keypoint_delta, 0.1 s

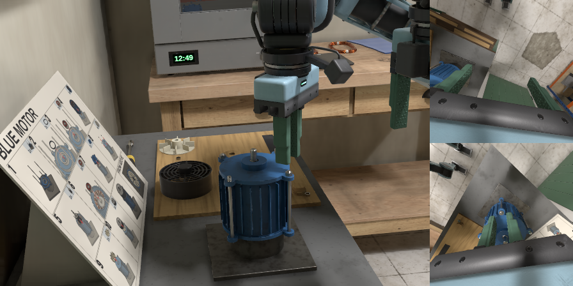R 91 290 690, 0 100 0, -56 0 -83, 21. L 248 229 578, 0 100 0, 29 0 -96, 110. Base. Camera 479, -2 36 93, 100 6 0

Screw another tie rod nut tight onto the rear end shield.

R487469529494500504505500497 L501500500 B500500500
